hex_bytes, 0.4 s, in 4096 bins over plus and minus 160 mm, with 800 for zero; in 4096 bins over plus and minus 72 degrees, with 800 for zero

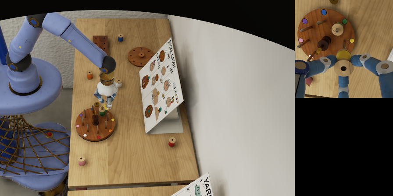R -88 1339 1041, -1 100 0, 97 1 -24, 26, tips 0 -22 146, 18 10 146, -18 10 146. Base. Camera 1512, 6 78 63, 100 -7 0

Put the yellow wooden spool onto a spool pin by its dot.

80A80F9D480B7FA801EB980080080080080080080581280D800800800
